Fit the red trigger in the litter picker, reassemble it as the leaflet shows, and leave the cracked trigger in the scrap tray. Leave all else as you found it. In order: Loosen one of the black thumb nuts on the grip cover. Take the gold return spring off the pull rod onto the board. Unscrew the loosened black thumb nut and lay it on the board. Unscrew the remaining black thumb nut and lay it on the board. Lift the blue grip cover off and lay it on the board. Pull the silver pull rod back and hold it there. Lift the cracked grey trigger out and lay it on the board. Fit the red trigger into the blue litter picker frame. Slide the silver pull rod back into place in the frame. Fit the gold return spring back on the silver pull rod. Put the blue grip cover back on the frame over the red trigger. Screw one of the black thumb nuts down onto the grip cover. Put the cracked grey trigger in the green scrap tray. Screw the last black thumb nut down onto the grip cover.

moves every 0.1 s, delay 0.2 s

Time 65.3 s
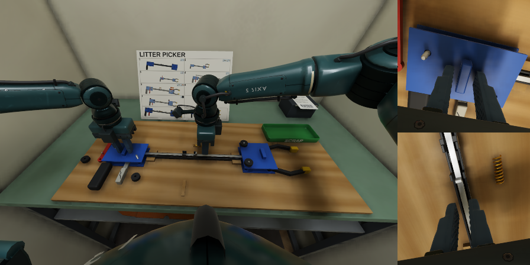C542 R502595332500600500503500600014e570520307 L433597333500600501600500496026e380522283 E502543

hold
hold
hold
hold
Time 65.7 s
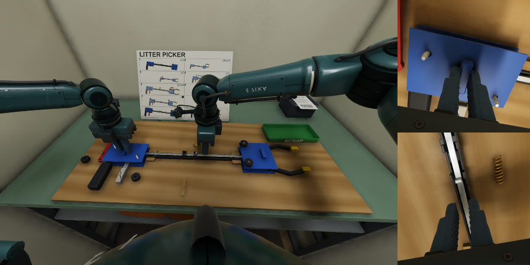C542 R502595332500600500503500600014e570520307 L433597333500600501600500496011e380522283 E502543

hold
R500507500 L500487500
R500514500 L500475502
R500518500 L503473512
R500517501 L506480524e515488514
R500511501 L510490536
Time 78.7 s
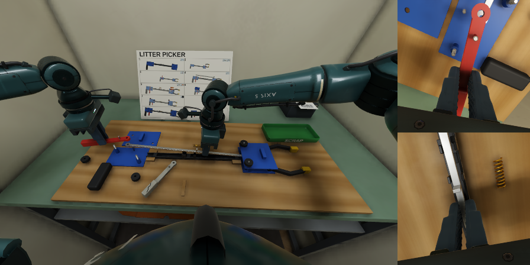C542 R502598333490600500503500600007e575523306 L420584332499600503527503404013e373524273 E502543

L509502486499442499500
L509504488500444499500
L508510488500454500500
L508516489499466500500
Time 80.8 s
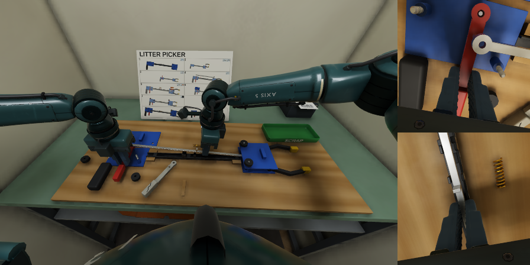C542 R502598333490600501503500600007e575523306 L435599322499600501600501496013e376525279 E502543

L500500500
hold
L500501500
L500507500
L500512500
L500509500
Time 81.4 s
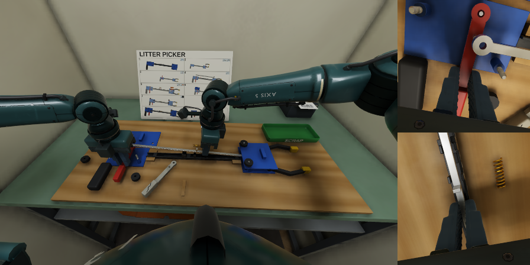C542 R502598333490600501503500600007e575523306 L435599322499600501600501496013e376526279 E502543

L500503500
hold
R500501500
R500505500500500496500
R499509500500500493500 L500500500500500500513
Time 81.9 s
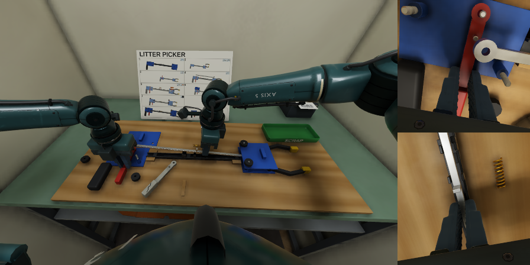C542 R502598333490600501503500600007e575523306 L435603322499600501600501496013e377527280 E502543

R499507500
hold
hold
L500498501500500500524
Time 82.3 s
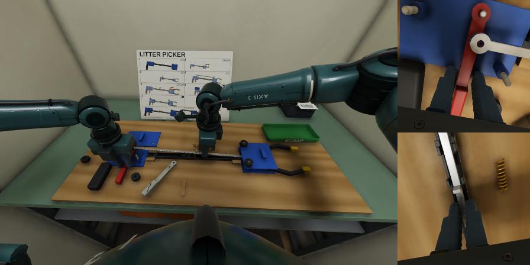C542 R502600333496600501503499600007e572523307 L435603322499600501600501496026e377527280 E502543

L500485503
L501474504
L501480503
L500492501
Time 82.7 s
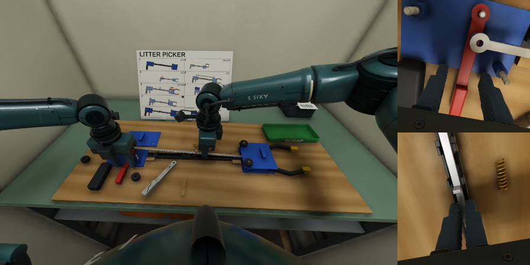C542 R502600333496600501503499600007e572523307 L435598323499600501600501496048e377525279 E502543

hold
hold
R501501500500500501500
R501499499500500502500
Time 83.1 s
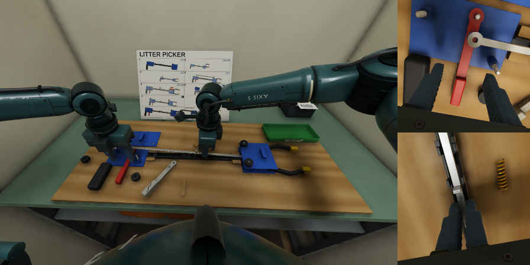C542 R502600333496600501503499600007e572523307 L436595323499600501600501496050e376525279 E502543

hold
hold
R500502500500500499500
R500503500500500498500
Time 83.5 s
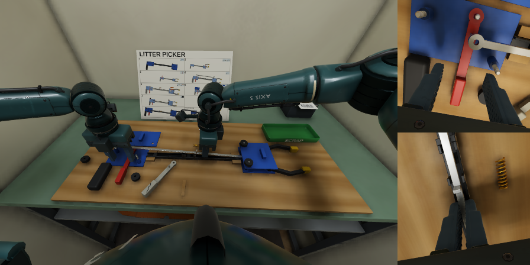C542 R502599332494600501503499600007e573523307 L435595323499600501600501496050e376525279 E502543

R499503500e495498501
Re498497500
hold
R500500500
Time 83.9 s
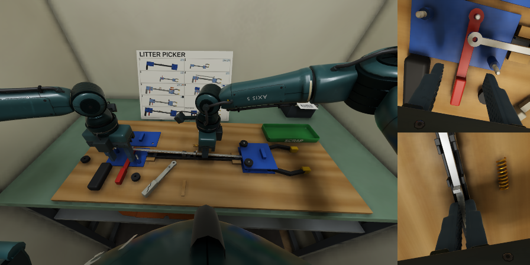C542 R502601332497600501503499600007e571523307 L435595323499600501600501496050e376525279 E502543

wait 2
R499501500500499500500
R499502500500499499500
R499504500500500498500
R500504500500500498500
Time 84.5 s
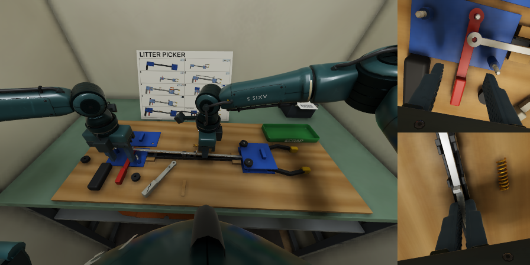C542 R502600332497600501503499600007e571523307 L435595323499600501600501496050e376525279 E502543

R500504500500500498500
R500504500
hold
hold
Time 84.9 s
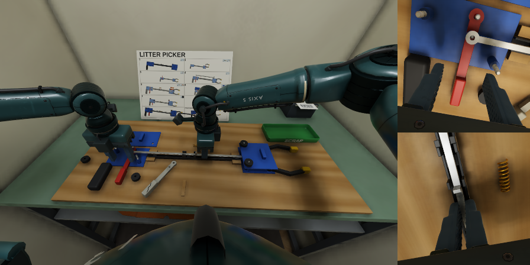C542 R502602332500600501503499600007e569523308 L435595323499600501600501496050e376525279 E502543

hold
R500501500500500501516
hold
hold
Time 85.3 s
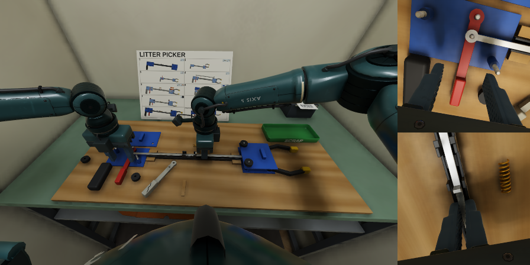C542 R502602332501600501503499600012e568523308 L435595323499600501600501496050e376525279 E502543

hold
R500493499 L500493503500500500488
R500480500 L501481508e503489501
R498472506500500500512 L502478519
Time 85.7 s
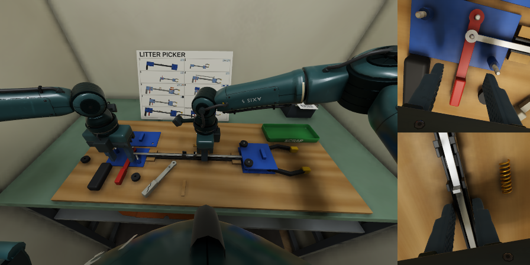C542 R502602332501600501503499600023e568523308 L435595323499600501600501496050e376525279 E502543

R494472515 L504486534
R490482524 L505496545
R487496531 L506500549
R488509526500501500500 L506502547
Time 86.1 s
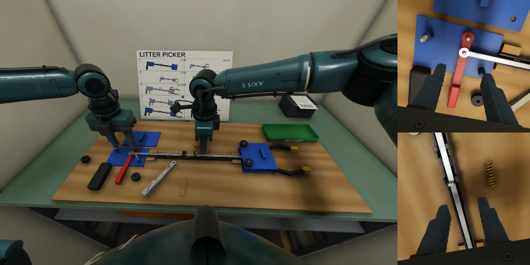C542 R500591338500600501503499600035e566519307 L437588336499600501600501496038e382521286 E502543

R493518515 L506505544501499499500e525501524
R498518505 L504512534
R500510501 L502520519501500500500
L500520507
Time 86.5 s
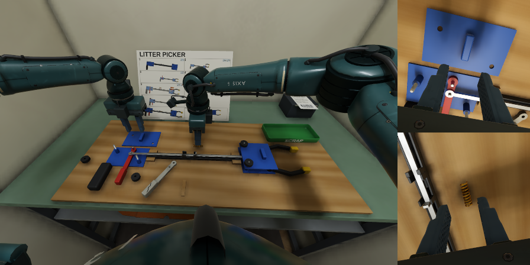C542 R497597345501600500504500600035e560524309 L439590354500600501600500497038e392522296 E502543

hold
L500502500
hold
hold
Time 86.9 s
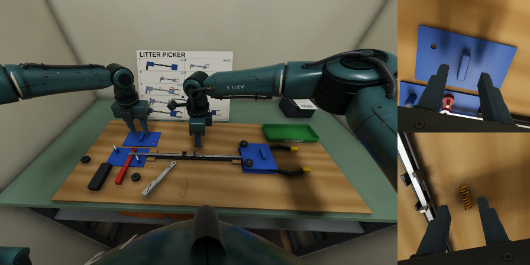C542 R497597345501600501504499600035e560525309 L439595356499600501600501496038e394524297 E502543

R500507502500499501488 L500508500500500500488
R499514503 L500515500
R499518503 L500519500
R499517501 L500517500
R500511500 L500511500
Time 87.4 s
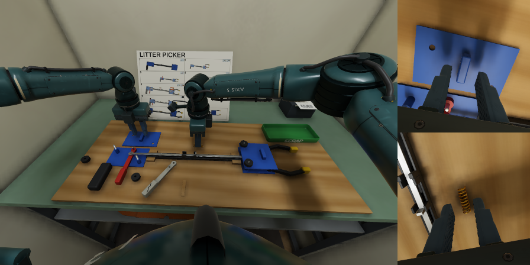C542 R497600346500600501503499600023e560527309 L439598356499600502600501496026e394526298 E502543

L500504500
hold
R500500500500500500477 L500500499500500500474
L500500500
